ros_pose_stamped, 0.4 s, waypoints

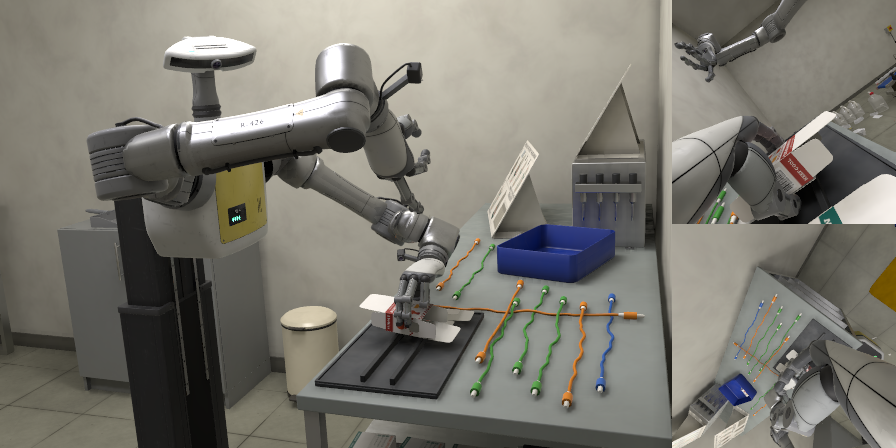R 626 -299 435, 7 100 -5, 11 -5 -99, 62, tips 15 28 134, 25 64 135, 5 150 123, -11 65 131. L 525 -66 49, -1 -46 -89, 2 89 -46, 60, tips 13 -15 134, 26 -92 136, 7 -92 135, -11 -47 60. Base. Camera 945 -1412 563, -38 90 -21, 92 37 -7
right_pose: {position: {x: 0.6264, y: -0.2988, z: 0.4348}, orientation: {x: -0.724, y: -0.018, z: -0.062, w: 0.687}}
right_gripper: {position: 0.0624}
right_thumb: {thumb_x: 0.0149, thumb_y: 0.0282, thumb_z: 0.1339}
right_index: {index_x: 0.0248, index_y: 0.0638, index_z: 0.1353}
right_middle: {middle_x: 0.0054, middle_y: 0.1498, middle_z: 0.1234}
right_ring: {ring_x: -0.0111, ring_y: 0.0645, ring_z: 0.1314}
left_pose: {position: {x: 0.5252, y: -0.0662, z: 0.0489}, orientation: {x: -0.011, y: -0.972, z: 0.236, w: 0.005}}
left_gripper: {position: 0.0603}
left_thumb: {thumb_x: 0.0128, thumb_y: -0.0152, thumb_z: 0.1342}
left_index: {index_x: 0.0255, index_y: -0.0915, index_z: 0.1357}
left_middle: {middle_x: 0.0071, middle_y: -0.0918, middle_z: 0.1354}
left_ring: {ring_x: -0.0114, ring_y: -0.0469, ring_z: 0.0603}
base: {forward: 0.0000, left: 0.0000, turn_left: 0.000}

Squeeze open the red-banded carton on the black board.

right_pose: {position: {x: 0.6263, y: -0.2987, z: 0.4348}, orientation: {x: -0.724, y: -0.018, z: -0.063, w: 0.687}}
right_gripper: {position: 0.0627}
right_thumb: {thumb_x: 0.0151, thumb_y: 0.0283, thumb_z: 0.1339}
right_index: {index_x: 0.0248, index_y: 0.0637, index_z: 0.1353}
right_middle: {middle_x: 0.0054, middle_y: 0.1497, middle_z: 0.1232}
right_ring: {ring_x: -0.0111, ring_y: 0.0646, ring_z: 0.1314}
left_pose: {position: {x: 0.5246, y: -0.0659, z: 0.0487}, orientation: {x: -0.011, y: -0.972, z: 0.236, w: 0.006}}
left_gripper: {position: 0.0615}
left_thumb: {thumb_x: 0.0116, thumb_y: -0.0145, thumb_z: 0.1342}
left_index: {index_x: 0.0254, index_y: -0.0904, index_z: 0.1356}
left_middle: {middle_x: 0.0071, middle_y: -0.0928, middle_z: 0.1354}
left_ring: {ring_x: -0.0108, ring_y: -0.0443, ring_z: 0.0666}
